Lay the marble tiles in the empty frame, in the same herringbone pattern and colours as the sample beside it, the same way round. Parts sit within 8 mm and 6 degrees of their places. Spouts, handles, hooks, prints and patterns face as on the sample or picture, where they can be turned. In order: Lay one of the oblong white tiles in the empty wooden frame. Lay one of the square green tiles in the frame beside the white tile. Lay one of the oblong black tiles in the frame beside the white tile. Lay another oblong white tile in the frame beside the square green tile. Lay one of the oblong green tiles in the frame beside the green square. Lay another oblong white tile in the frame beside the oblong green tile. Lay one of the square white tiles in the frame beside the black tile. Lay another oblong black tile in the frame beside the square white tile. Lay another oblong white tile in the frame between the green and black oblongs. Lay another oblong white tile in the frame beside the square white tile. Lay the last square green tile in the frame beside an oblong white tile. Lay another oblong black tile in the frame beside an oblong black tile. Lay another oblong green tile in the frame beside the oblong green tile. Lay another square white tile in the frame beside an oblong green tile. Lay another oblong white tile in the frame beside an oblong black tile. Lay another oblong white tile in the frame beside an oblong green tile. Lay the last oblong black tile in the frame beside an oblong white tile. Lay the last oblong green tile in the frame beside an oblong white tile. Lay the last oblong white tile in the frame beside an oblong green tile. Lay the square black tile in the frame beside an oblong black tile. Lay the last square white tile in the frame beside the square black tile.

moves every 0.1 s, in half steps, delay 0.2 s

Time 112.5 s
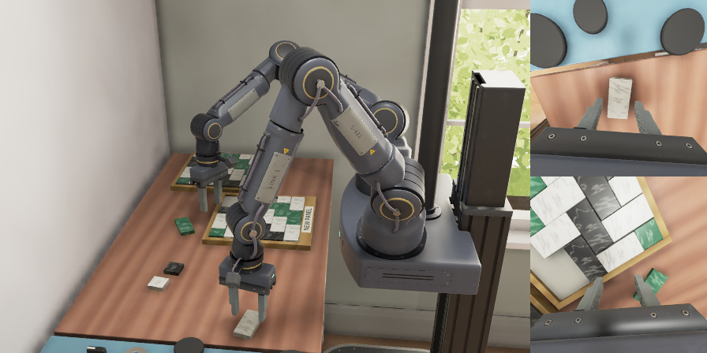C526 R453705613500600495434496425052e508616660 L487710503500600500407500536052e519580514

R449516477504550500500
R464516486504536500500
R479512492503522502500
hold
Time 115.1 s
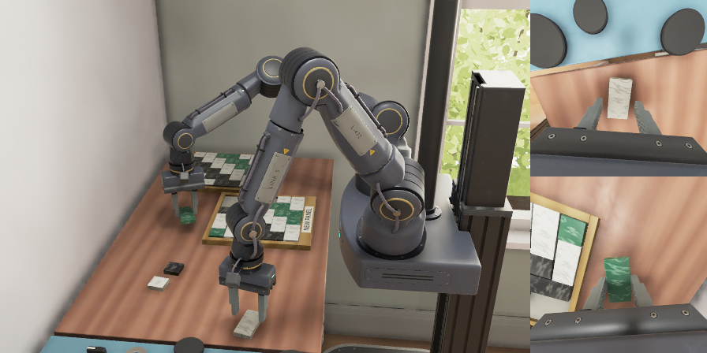C526 R441706608500600499404500473039e503620647 L487710502500600500407500536052e519580514

R574492544495576497500
R576496545495580497500
R579498547495584497500
R579498547495584497500
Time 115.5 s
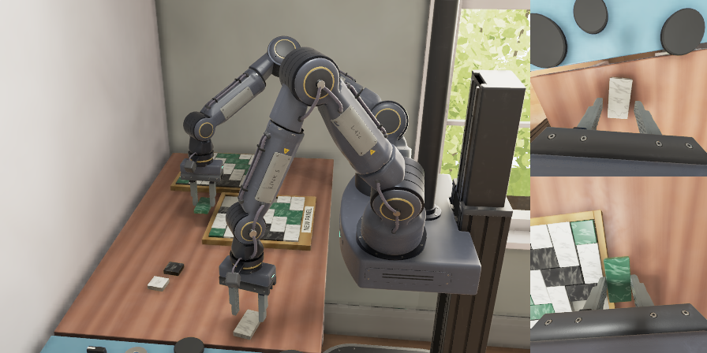C526 R454703616500600497402500521039e511609657 L487710502500600500407500536052e519580514

R577498546494580494500
R576498545494580494500e550458525
R577498546494582494500e551460521
R580500545495584492500e551460516
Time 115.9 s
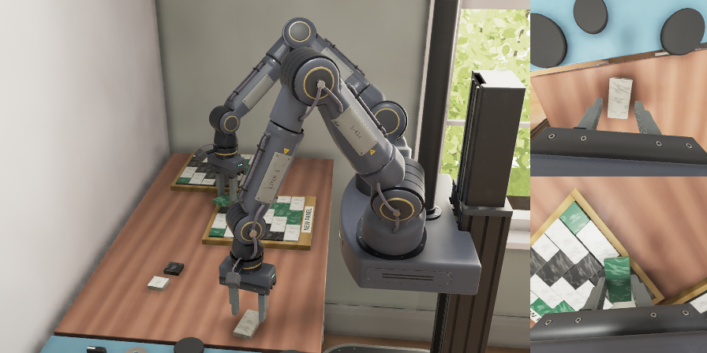C526 R472703626499600493436505576039e524595664 L487710502500600500407500536052e519580514

R577504546495582492500
R569510541495572492500
R562512537497564493500
R546512525499546495500
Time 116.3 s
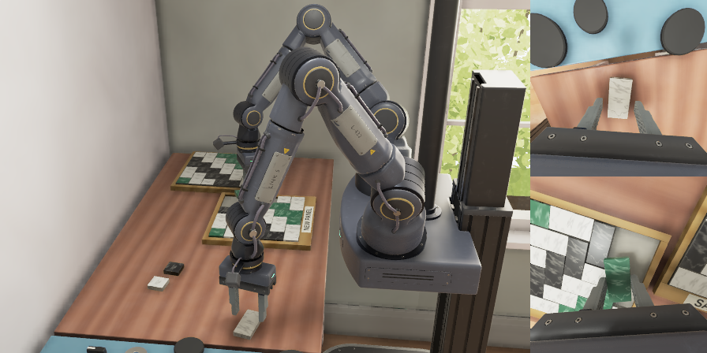C526 R487704635498599490487510599039e534587667 L487710503500600500407500536052e519580514

R532510517498532496500
R515506509
R507502504500506500500
hold
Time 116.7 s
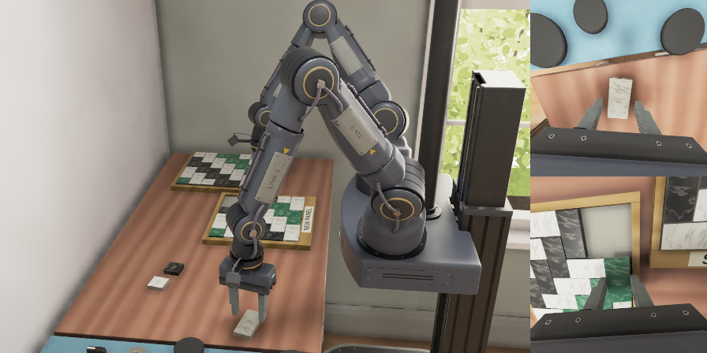C526 R494706639499599489512512599039e537586667 L487710502500600500407500536052e519580514

R501498498500500500500
hold
hold
R503506499 L500506500
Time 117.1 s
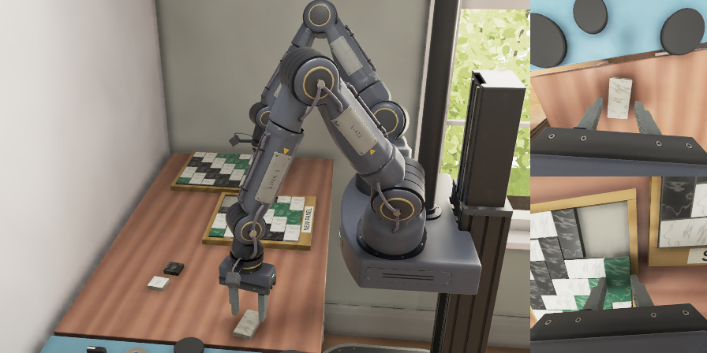C526 R494707639499599489513512599039e537586667 L487710503500600500407500536052e519580514

R503514499 L500516500
R500520500503498499500 L500522500
R500520500 L500520500
R503516499500500500500 L503516499
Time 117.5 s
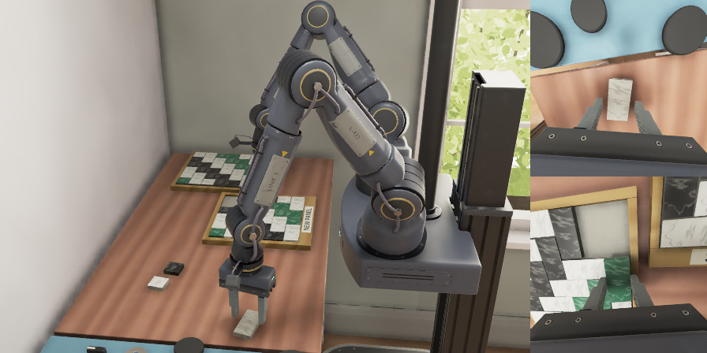C526 R494709639499599489512511599039e535587667 L487712503500600500407500537052e517582513

R507510500499500502510 L503508499500500500479
R507504500500500500508 L502502501
R504500500500500500500
hold
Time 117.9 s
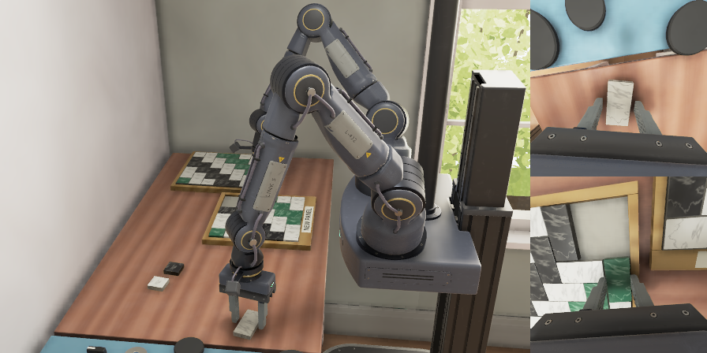C526 R495712639499599489512511599039e533588666 L487715503500600500407500537045e515583513

hold
hold
R500498500 L503496499
R500488500 L503482499502500501490
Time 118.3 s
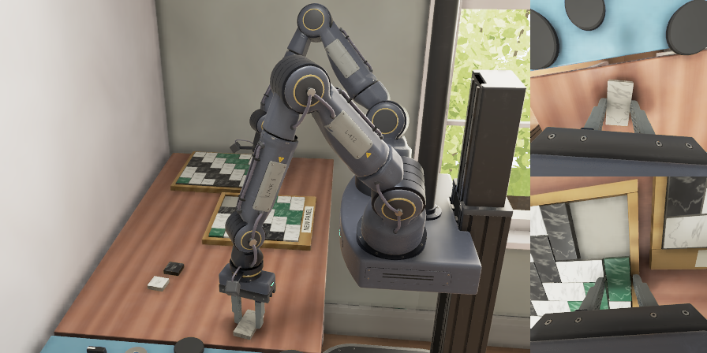C526 R495712639499599489512511599047e533588666 L487715503500600500407500537039e515583513

R501478503500500500540 L501466503
R498470515500502500540 L500452516500510500500
R492472533502502501540 L501450533498522499500
R481476559503504499540 L498458562499538497500
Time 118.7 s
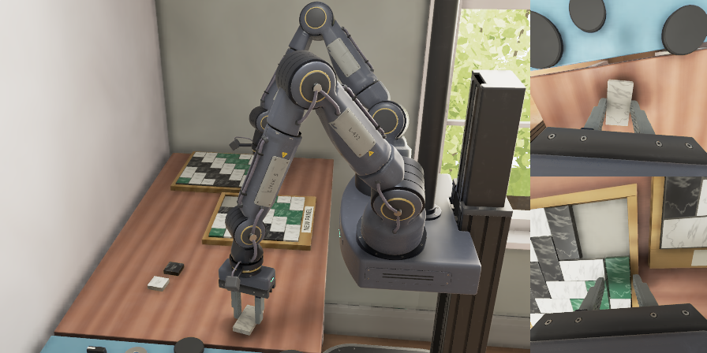C526 R494708640499599489512511599051e536586667 L487709504500600500408500538039e519580514

R474482582504506498540 L496474586501552498500
R467482603505508499530 L492486607501566498500
R462476619505510499500 L493492621502576497500
R460470625507510500500 L493496629502580497500
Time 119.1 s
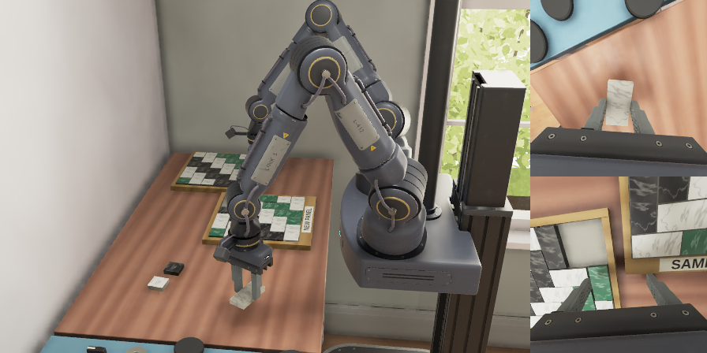C526 R489704656499600492516508598105e540587672 L486703520501600500426501568039e523576521

R461466628507510500500e508520533 L491498632502582497500
R460466625507510500500 L492498630502582497500
R462466624505510499500 L493498629503580495500
R464470611505508499500 L492500628505580496500
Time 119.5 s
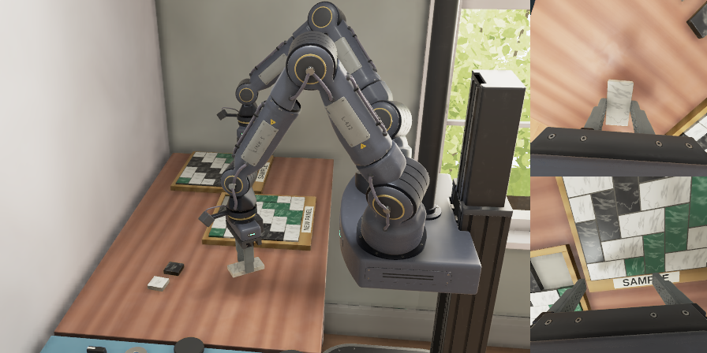C526 R482699678500600496523504597110e542589676 L484703543503600499468502595039e521577528

R469474596506506501500 L492500628507580497500
R477480570504504500500 L492498628507580497500
R487484546504504500500 L493498629507580497500
R495492520 L494498624507578497500
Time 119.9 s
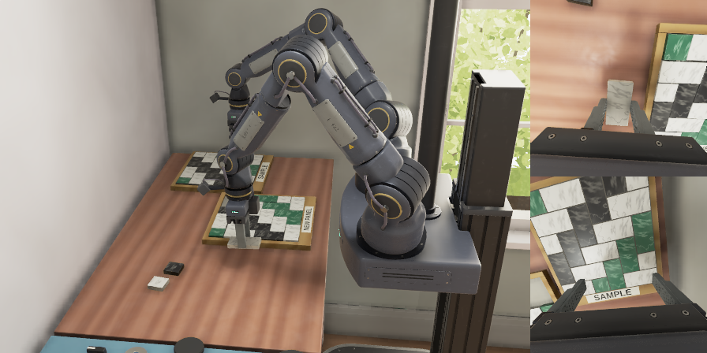C526 R475693700500600499528501596110e541594681 L483703570506600499525499597039e516581538

L492498628507580497500
R501498498 L492498628507580497500
L492500628507582497500
L494502624507580497500
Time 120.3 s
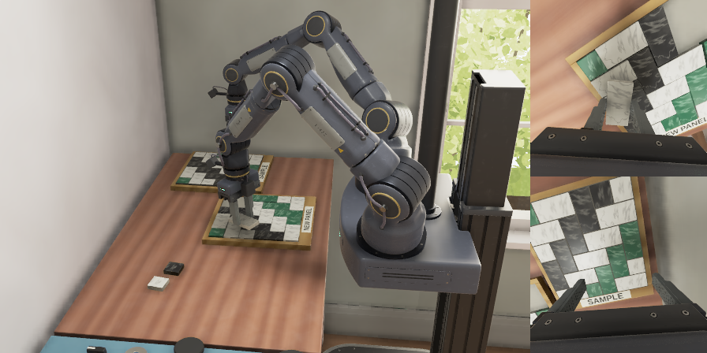C526 R474692705500600500529500596110e539596682 L481703596508600499573495568039e510589549

L494504624509578496500
L493508617509572496500
L492512600508562498500
L496514574505548499500
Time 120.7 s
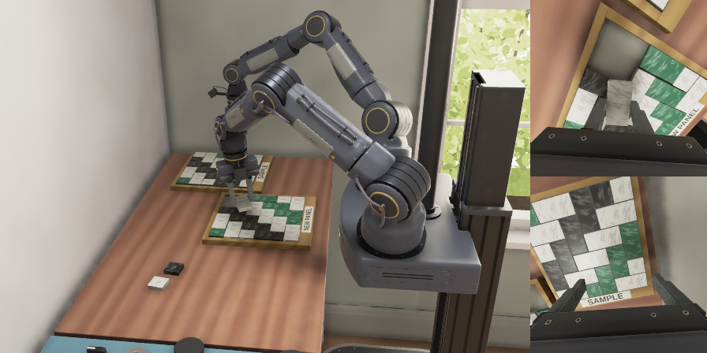C526 R473692705500600500529500596110e539596682 L479704625511599498599489513039e504605565

L497512547504532500500
L498506522503516499500
hold
hold
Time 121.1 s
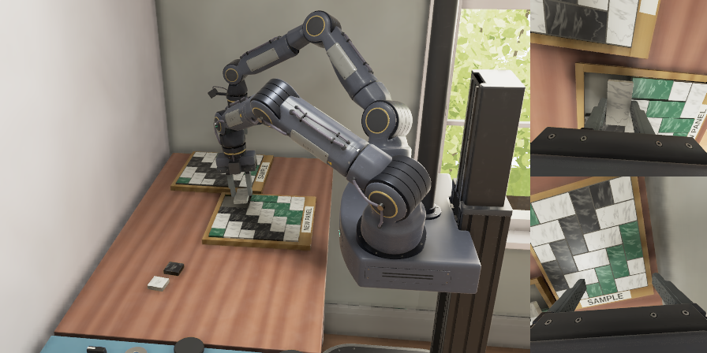C526 R473692705500600500529500596110e539596682 L479707636512599498598488487039e504615574

L502498497
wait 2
L502496497
R502498497
hold
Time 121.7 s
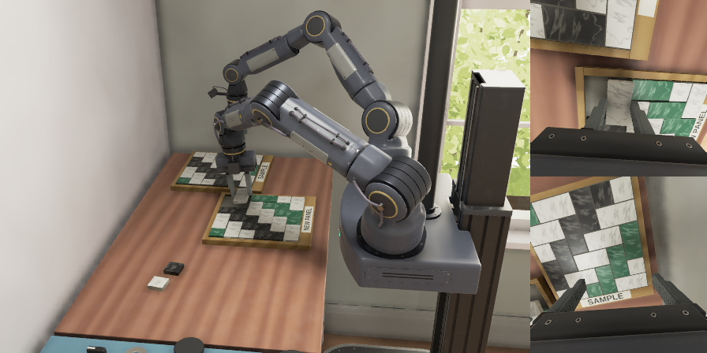C526 R473692705500600500529500596110e539596682 L478707636512599498598488487039e504615574

L502498497
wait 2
L501504498502500504500
R501498498 L501512498503500507500
L502518497
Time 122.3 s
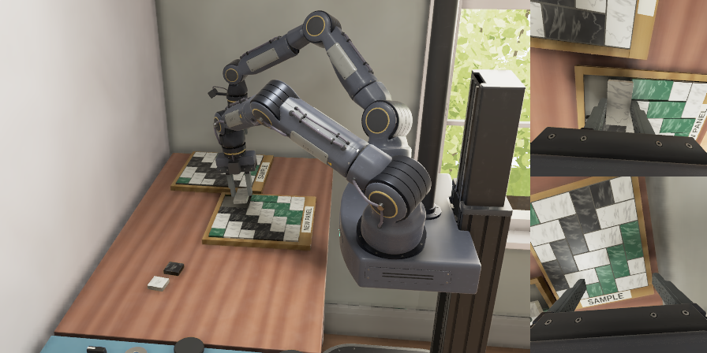C526 R473692705500600500529500596110e539596682 L479707636512599498598488487039e504615573

L504518498
L504516498
L505510499500500500510
L505504499500500500508
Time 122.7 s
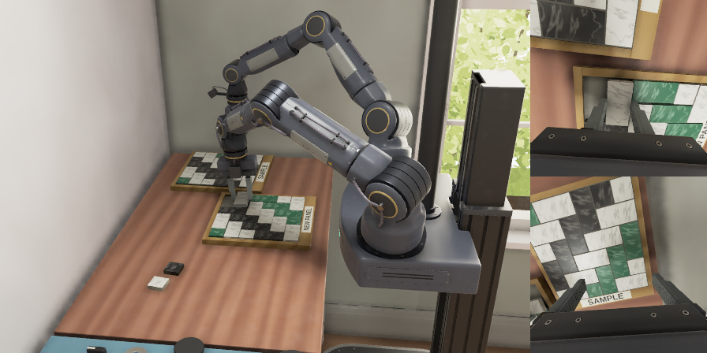C526 R473692705500600500529500596110e539596682 L479710636509600499599491487039e504615573

L504500498
hold
hold
hold
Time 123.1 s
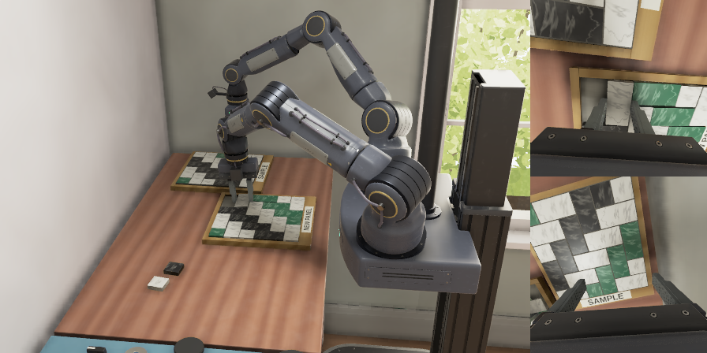C526 R473692705500600500529500596110e539596682 L479712636509600499599491487043e504616574

hold
L508498498
L511496497
L507490497
L498480496500498500505
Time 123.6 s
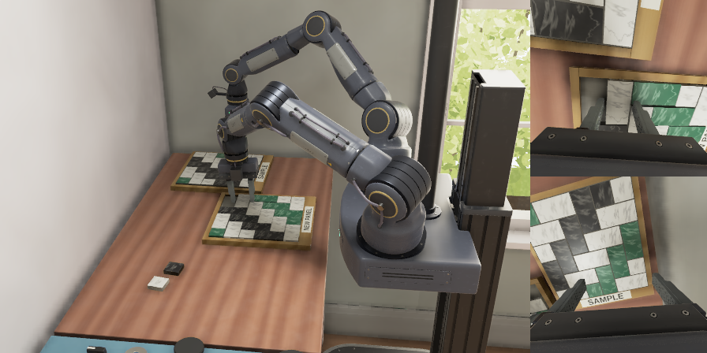C526 R473692705500600500529500596110e539596682 L480712636509600499599491487047e504615574

L492472486500492500500
L485468470499486502500
L475474444498474503500
L464482423498462503500
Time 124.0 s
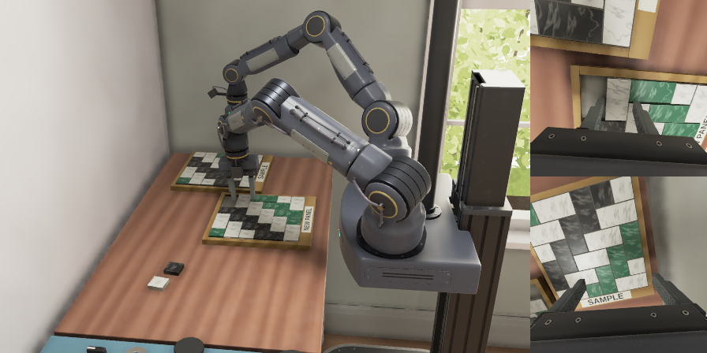C526 R473692705500600500529500596110e539596682 L479708634509600499599491490047e504612571

L454490405498452503500
L448494392496446502500
L448496388496444502500
L446498384495442504500e488480435
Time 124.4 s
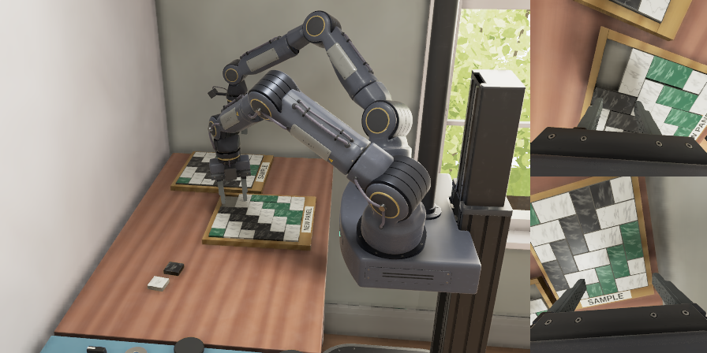C526 R473692705500600500529500596110e539596682 L472705621507600500599493514052e503606563

L446498387497444505500e489484440
L446500387498444503500
L446498387498444503500
L445498388498444503500
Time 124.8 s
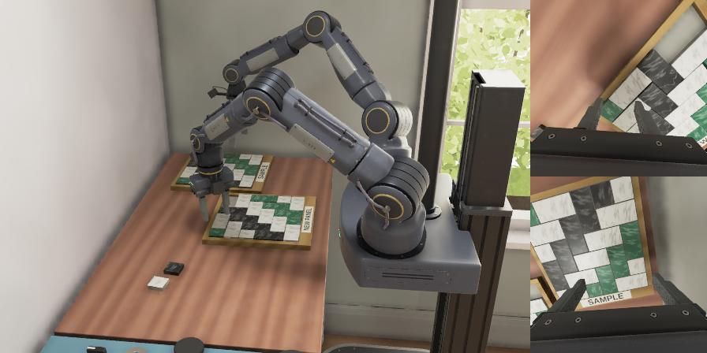C526 R473692705500600500529500596110e539596682 L459705595504600500583497556052e500600547

L447502389498444503500
L447506389500444504500
L453512400500450504500
L457516412500456504500
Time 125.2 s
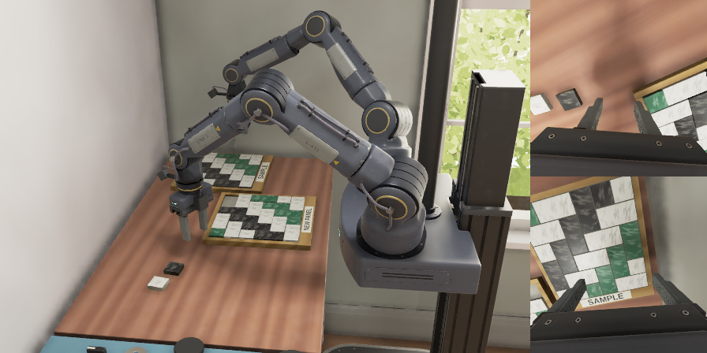C526 R473692705500600500529500596110e539596682 L449705575502600500558499581052e499599539

L471518436499468502500
L480514456499478502500
L491508476
hold
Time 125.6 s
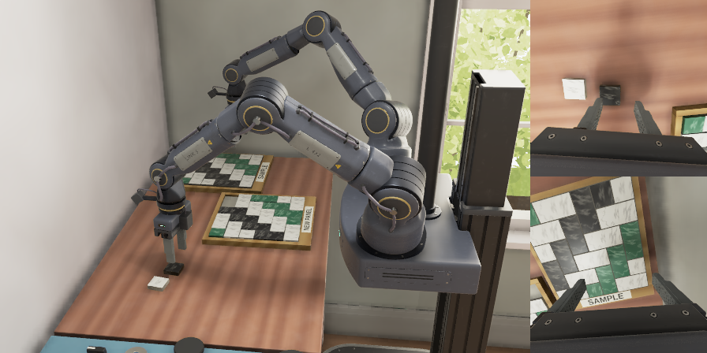C526 R473692704500600500529500596110e539596682 L440709557500600500529500596052e497602532

L503500499500500500500
hold
hold
L503508499
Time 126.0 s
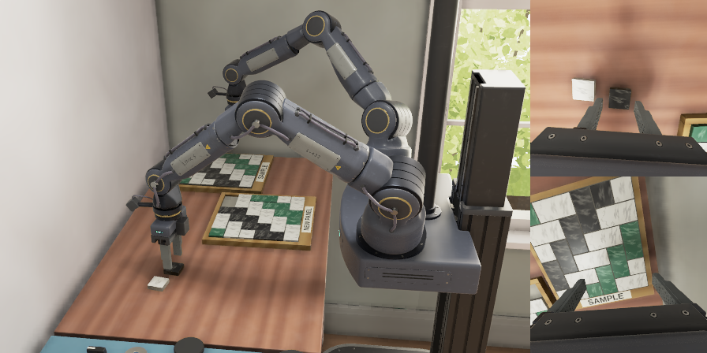C526 R473692705500600500529500596110e539596682 L439709555500600500526500597052e496602532

L502518501
L502524501
L500522500
L501514498
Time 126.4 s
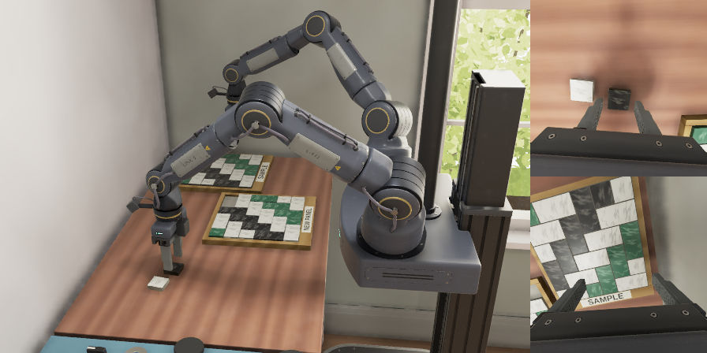C526 R473692705500600500529500596110e539596682 L439711555500600500526500597052e496603532

L502508497500500500479
L501502498
hold
hold
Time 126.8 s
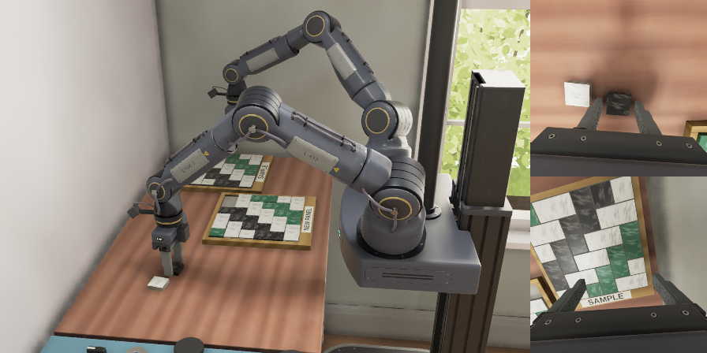C526 R473692705500600500529500596110e539596682 L439715555500600500526500597052e495605533

L503498499
hold
L503496499
L501480498500500500490
L502464501
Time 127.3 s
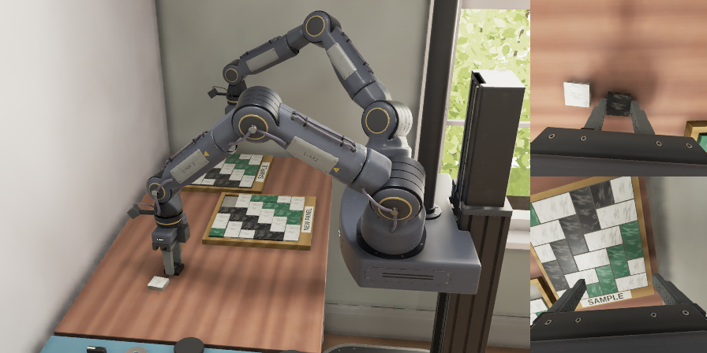C526 R473692705500600500529500596110e539596682 L439715555500600500526500597038e495605533

L506452513500508500500
L515450530501516498500
L525460556499530497500
L533474582500544496500
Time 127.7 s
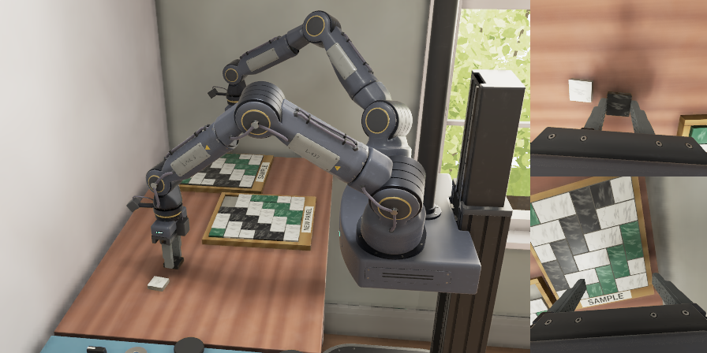C526 R473692704500600500529500596110e539596682 L439708557500600500529500596038e498601533

L541488603500556496500
L545494613503562495500
L548496619503564495500
L547498621503566495500
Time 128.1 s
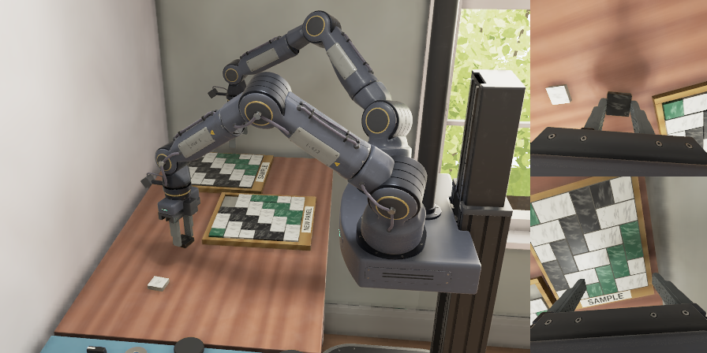C526 R473692705500600500529500596110e539596682 L445703572502600499554499584038e499600538

L548498624503568495500
L547498621503566495500
L547500621506564494500
L549504622506564494500
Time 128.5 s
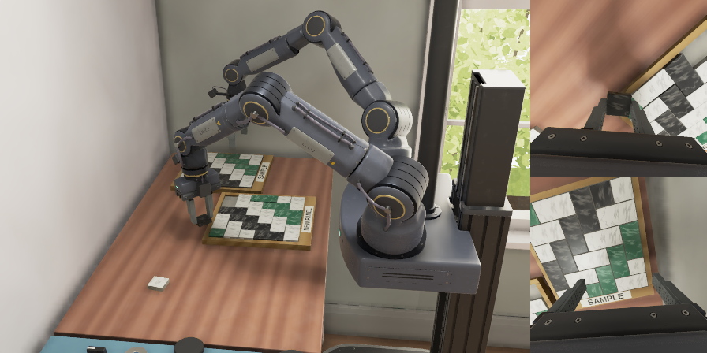C526 R473692705500600500529500596110e539596682 L456703600507600499589495546038e499605553

L544510610506558494500
L539512595505552496500
L527514567504538498500
L520512544504526498500
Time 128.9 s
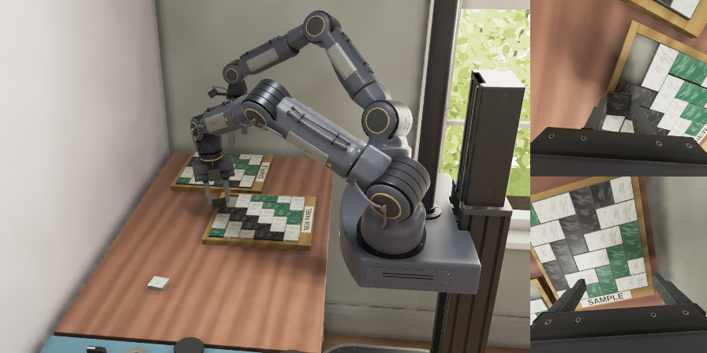C526 R473692705500600500529500596110e539596682 L465705624510599498599490504038e500615567

L509506520503512499500
hold
hold
hold
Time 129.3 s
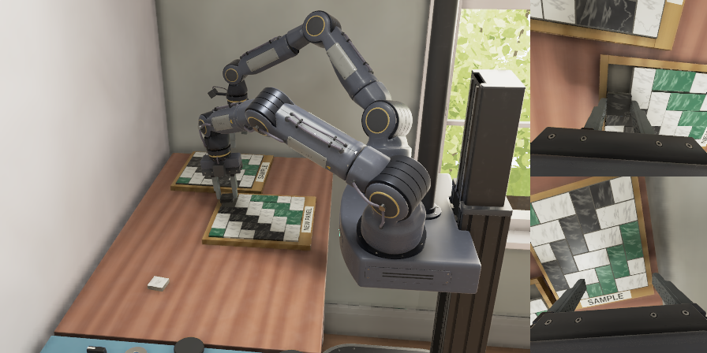C526 R473692705500600500529500596110e539596682 L468707633511599498599489487038e501619572

L502504497
L502512497499500497500
L502518497
L501520498
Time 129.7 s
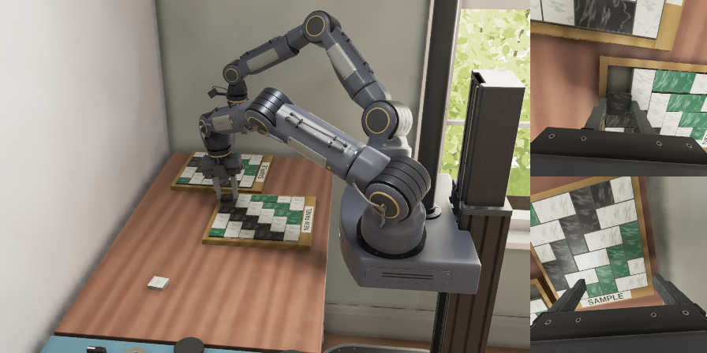C526 R473692705500600500529500596110e539596682 L468708632512599498598488487038e501620572

L502516497
L501510494502500501510
L501504494502500501508
hold
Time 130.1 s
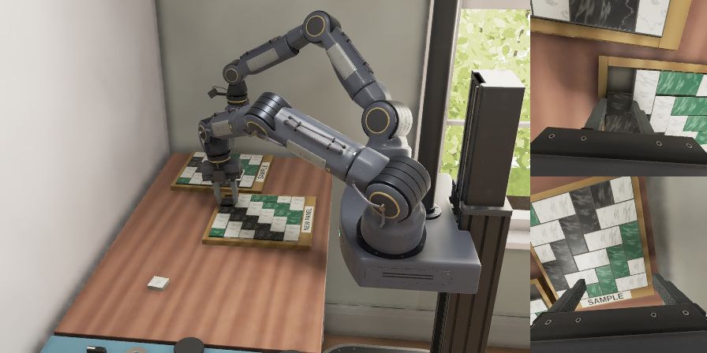C526 R473692705500600500529500596110e539596682 L468711632513599498598487487038e500622573

hold
L501498498
L501488498
L500478496500498500505
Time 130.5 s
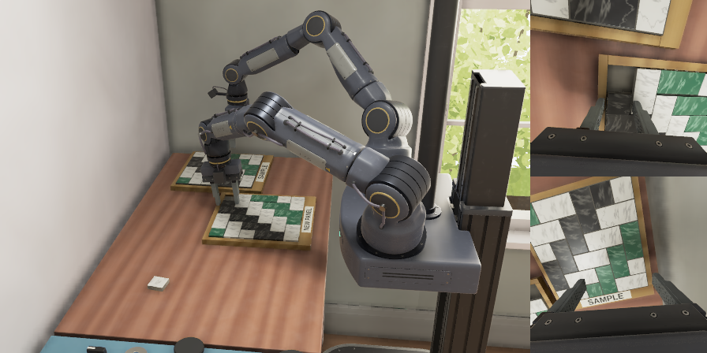C526 R473692705500600500529500596110e539596682 L468712632512599499598488487046e500621572

L496470484499494502500
L490470466499486502500
L478476438496474502500
L468484413496462502500
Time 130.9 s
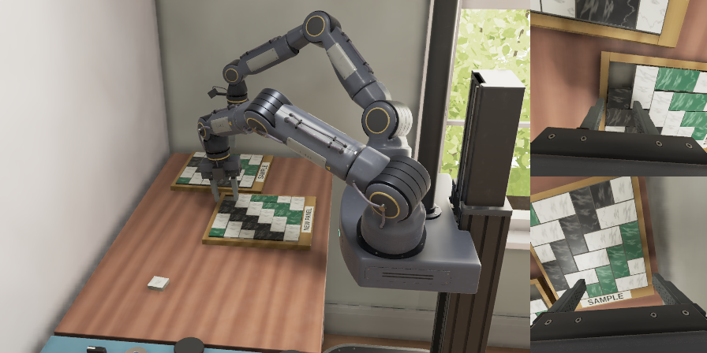C526 R473692705500600500529500596110e539596682 L467708630512599499599488490051e500619571

L459490389495454504500
L456494378497448505500
L452496369496444507500
L454498370497444505500
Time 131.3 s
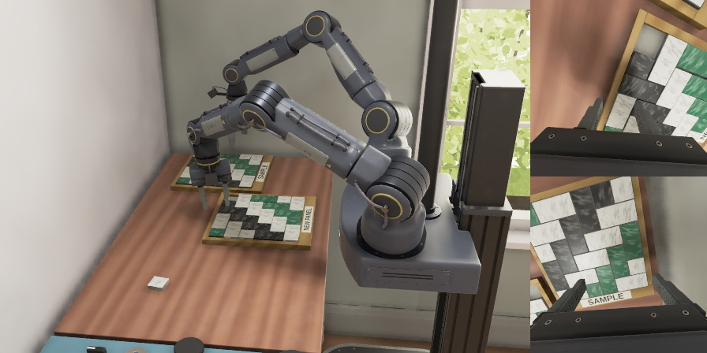C526 R473692705500600500529500596110e539596682 L459705609509600499597491523051e498608556

L452498369497444505500
L451500371497444505500
L452498374497444505500
L452500369497444505500
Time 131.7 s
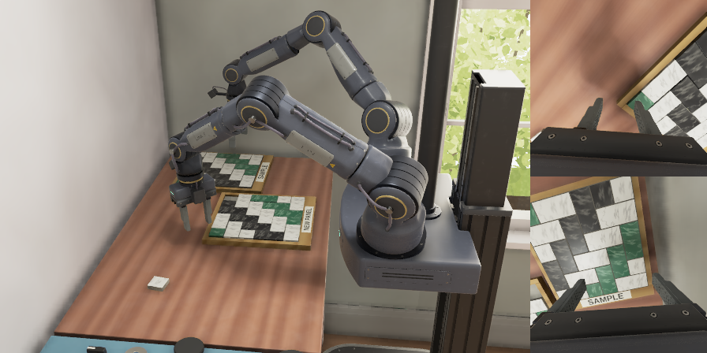C526 R473692705500600500529500596110e539596682 L449705583505600500581495559051e497603542

L453502375497446505500
L454506373500446504500
L457512384500450504500
L461516400500458504500
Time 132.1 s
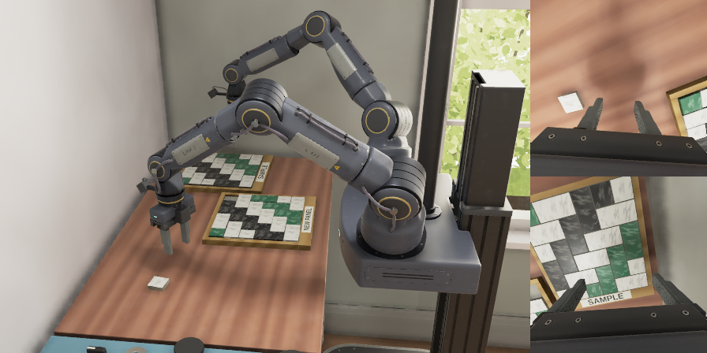C526 R473692705500600500529500596110e539596682 L438706557502600500552499586051e497602531

L472518425498468503500
L481514449499478502500
L494508475499490502500
hold
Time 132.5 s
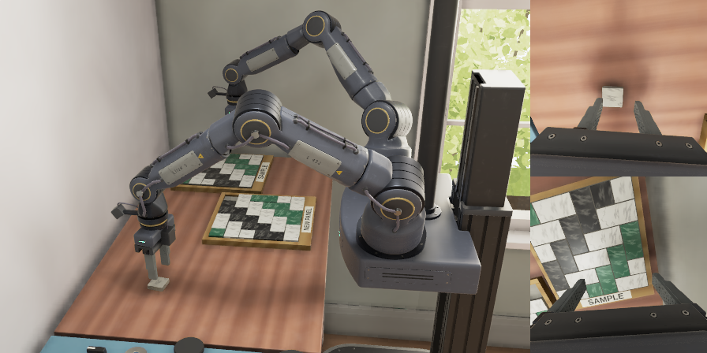C526 R473692704500600500529500596110e539596682 L432709542500600500531500595051e495605525

hold
hold
hold
hold
L502500501
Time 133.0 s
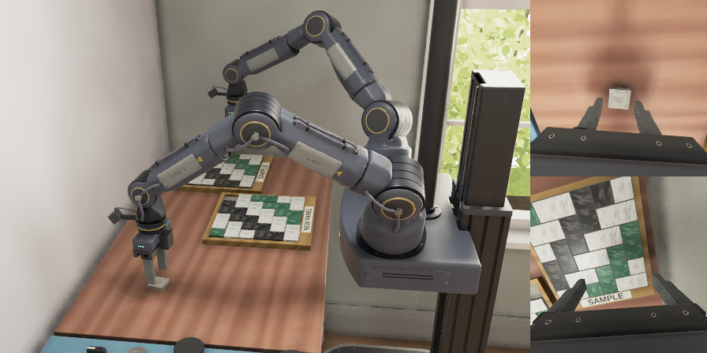C526 R473692704500600500529500596110e539596682 L431709540500600500528500596051e495606524

hold
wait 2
L500508500
L500516500503498499500
L503522499
